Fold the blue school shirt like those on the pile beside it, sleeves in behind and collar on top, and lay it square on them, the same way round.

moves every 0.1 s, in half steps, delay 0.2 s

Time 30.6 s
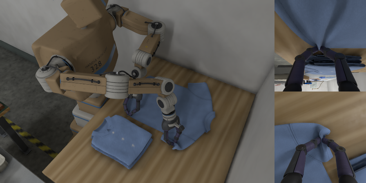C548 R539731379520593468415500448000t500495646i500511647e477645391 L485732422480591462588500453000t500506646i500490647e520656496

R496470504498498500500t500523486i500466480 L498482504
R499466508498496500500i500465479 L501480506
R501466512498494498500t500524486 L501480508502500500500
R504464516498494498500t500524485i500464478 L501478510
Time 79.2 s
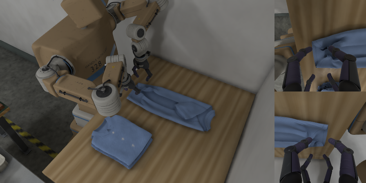C548 R487717448517593534412500547046t500469646i500531647e469645373 L502716474505600507586499450046t500531646i500469647e519620511

R498498502498500500500
hold
hold
R498502500i500499500 L496502500t500499500i500501500
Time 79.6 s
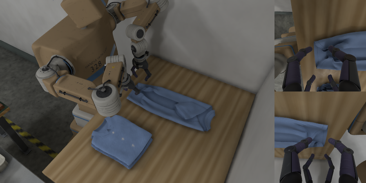C548 R486717448517593533412500547046t500469646i500531647e469645373 L500717475504600508588500453046t500531646i500469647e520621510

R498506500t500504500i500493499 L496506498t500496499i500507498
R498512502t500502500i500498500 L496512498t500499500i500501500
R498518502498500500500t500505499i500493498 L498518496t500495499i500507499
R498522502t500500501i500501500e504508504 L498522496t500500501i500499501
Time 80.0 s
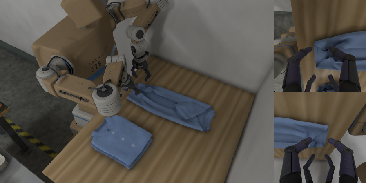C548 R487718448517593533412500547040t500471646i500528646e469646373 L500718474504600508588500453040t500529646i500472646e520622509

R498526502498500500500t500499500e505512506 L496524498
R498528502498500500500 L496528498
R498528502 L496530498
R498526502498500500500 L498528498
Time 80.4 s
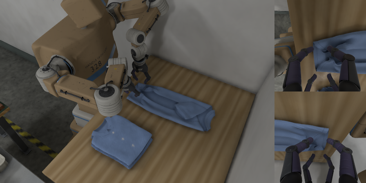C548 R487723448517593532412500547039t500472646i500527646e470648375 L500723474504600508588500453039t500528646i500473647e520625507

R498526500 L496526500
R498522500 L498520500
R498516500 L498516500
R498508502 L498508500
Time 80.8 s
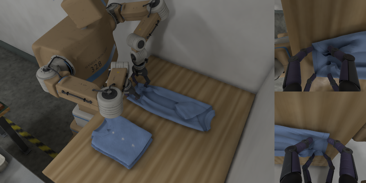C548 R487729448516594531412500547040t500471646i500528646e471652376 L500729473504600508588500453040t500529647i500472647e521630505

R498502502 Lt500501500
Rt500500501
R498502500498500502500 Lt500501500i500499500
Ri500501500
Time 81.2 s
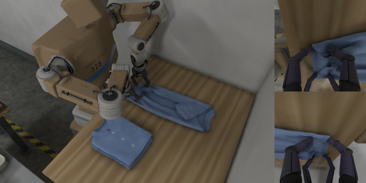C548 R487731448517594531412500547040t500471645i500528646e471654376 L500731473504600508588500453040t500529646i500472647e521632504

hold
Rt500504501i500496501 Lt500496500i500505500
R500502500t500504500i500496500 L500502500
R502502500t500505500i500495500 L502502500t500496500i500505500
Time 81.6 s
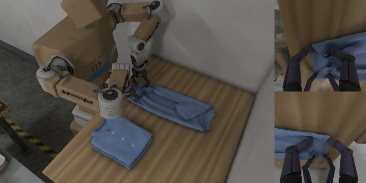C548 R487731448516594530412500547040t500472646i500528646e471654376 L500731473504600508588500453040t500529646i500472647e521632504

R502502500t500505500i500495500 L502502500t500496500i500505500
R502502500t500505500i500495500 L502502500t500496500i500505500
R502502500t500505500i500495500 L502500500t500496500i500505500
R502502500t500505500i500495500 L504500498t500496500i500505500
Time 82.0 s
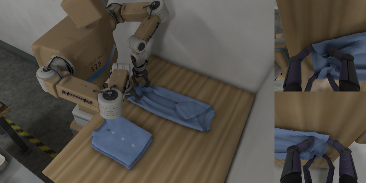C548 R488731448516594530412501547031t500476646i500524647e471654376 L500731473505600508588500453031t500524646i500477647e521632504

R502502500t500505500i500495500 L504502498t500496500i500505500
R502502498t500504500i500495500 L502502500t500496501i500505500
R502502498t500504500i500495500 L502500500t500497501i500505500
R502502500t500504500i500495500 L504500500t500496500i500505500
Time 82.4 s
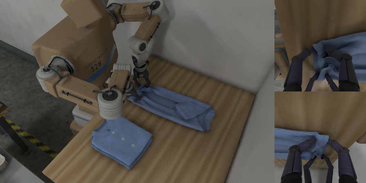C548 R489731447516594530412500547019t500482646i500518647e471654375 L502731472504600508588500453019t500519645i500484646e522632504

R502502500t500504500i500495500 L504502500t500495500i500505500
R502502498t500504501i500494500 L504502500t500496500i500505500
R502502498t500504501i500494500 L502502500t500496501i500506500
R502502498t500504500i500494499 L502502500t500496500i500506499
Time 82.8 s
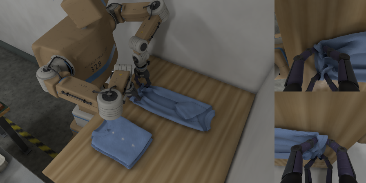C548 R490731447516594530412500547011t500486646i500514647e471654375 L503731471504600508588500453011t500515646i500487647e522632505

R502504500t500501500i500493499 L502502500t500495500i500502499
Rt500499500i500495499 Lt500491496i500516493
R498504500500500500500t500509496i500484492 Lt500483491i500529484
Rt500519491i500471484 Lt500477486i500538475
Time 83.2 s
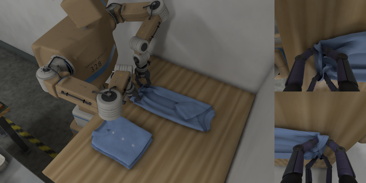C548 R491731446516594530412500547006t500489646i500511648e471654374 L503731471504600508588500453006t500511646i500488648e522632505

Rt500525486i500463475
Li500536477
Ri500464476
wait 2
R504496498 L504494500
R510488495 L510488497
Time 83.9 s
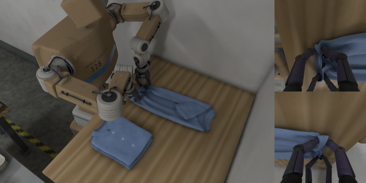C548 R491732446516594530412500547001t500492645i500509647e470654374 L503731471504600508588500453000t500508645i500491646e522632505

R513482493 L515482494498500500500
R515476492 L517476492
R517474490 L519472492498500500500
R521470490 L519470490
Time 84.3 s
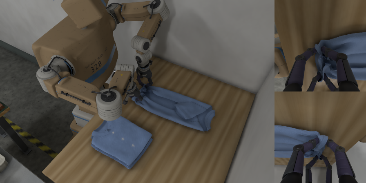C548 R493729445516594530412500547001t500492645i500509647e470653374 L506729470504600507588500453000t500508645i500492646e522631506

R523468489 L523470489498500500500
R525466487 L525468487
R527464487 L527466487498500502500e495476509
R527464487 L527464487496500502500
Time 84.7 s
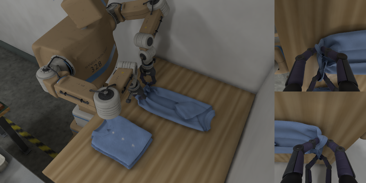C548 R499723442516594530412500547001t500492645i500509647e469648372 L512722467503600506588500453000t500508645i500492646e521627508

R529462485 L529462487
R529462485 L529462487496500500500
R529460485500500498500 L529460487494500499500
R531460485 L531458485492498499500
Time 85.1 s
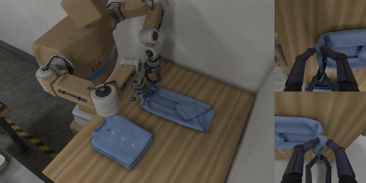C548 R505715439516594530412500547001t500492645i500509647e468643372 L518715464502600504588500453000t500508645i500492646e520622510

R531460485498500496500 L531460485494500501500
R531460485 L533460484494500501500
R531460487 L531462487494500501500
R533462484498502498500 L531464487494500499500
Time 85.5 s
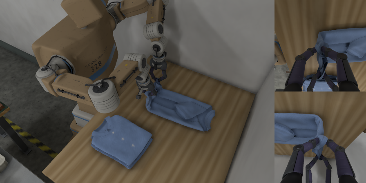C548 R511708436517594530412502547001t500492645i500509647e467639372 L524708461502600500588499453000t500508645i500492646e520619512

R531466485498502496500 L531466487494500499500
R529468485e495468511 L531468487492500499500
R529468485497500494500e493462513 L531468487492500499500
R529468485497502494500e498472514 L529470487492500497500
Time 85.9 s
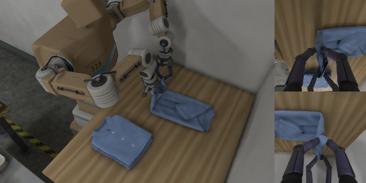C548 R518701432519594529412503547001t500492645i500509647e467634374 L531701457501600495588497453000t500508645i500492646e518616513

R527472487497502494500e499482512 L525472487492500497500
R525474487497502494500 L525474487492500499500
R523478489 L523478489492500499500
R521480490498500496500 L521480492494500499500
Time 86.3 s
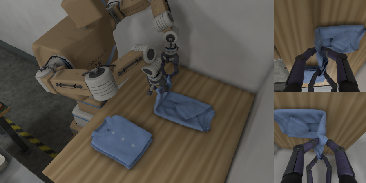C548 R524695429522594527412507548001t500491645i500509647e466628376 L537695454503599489588493453000t500508645i500492646e518615514

R517484492498500496500 L517482494496500498500
R511484493 L513484495496500498500
R506488495
L500496500
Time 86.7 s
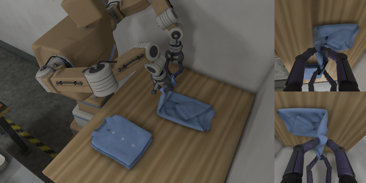C548 R529692427524594526413509548001t500491645i500509646e466625379 L542691452503599485588491454000t500508645i500492646e517614513

hold
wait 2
R498500500500500498500 L498498500
R504504498 L504502498498500498500
R510508495498500496500 L510508495496500496500
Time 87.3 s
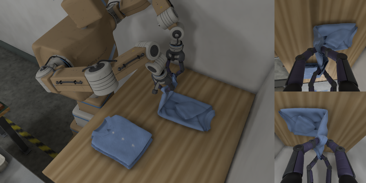C548 R529691426525594526413510548001t500491645i500509646e466625379 L542691452503599485588490454000t500508645i500492646e517614513

R513512495497502494500 L515512494496500496500
R517514492497502494500 L517516492493500495500
R519518488497502494500 L521518492493498495500
R523520487495502492500 L523520489491498495500
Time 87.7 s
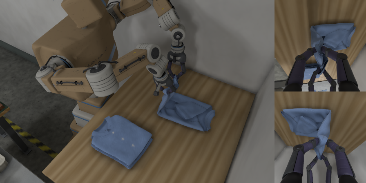C548 R533694425528593524413513548001t500491645i500509646e467626379 L546694450506598482588486454000t500509645i500492646e519617514

R525522487495502490500 L525522489491500495500
R527524487495502490500 L527524489491500493500
R525528487497502492500 L527528489491500493500
R527530487497502492500 L527530487491500493500
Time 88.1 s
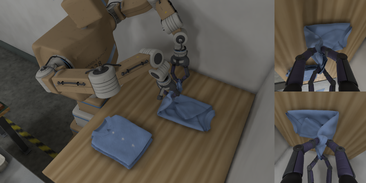C548 R538699422533592521415519549001t500491645i500509646e469630380 L552699447509597476587481455000t500509645i500492646e521621514

R527532485495502492500 L527532487491500493500
R525532485495500490500 L527532487491498493500
R525534487497500490500 L525534487491498495500
R525534487497502492500 L525534487493500495500
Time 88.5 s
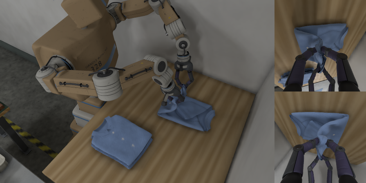C548 R545706419538591518416525549001t500491645i500509646e471634380 L558706444513595471587475457000t500509645i500492646e524627514

R525534487497502492500 L525534489493500495500
R525532485495502492500 L525532489491500493500
R523532485495502494500 L525532487491500495500
R523528489497502494500 L523530489494500497500
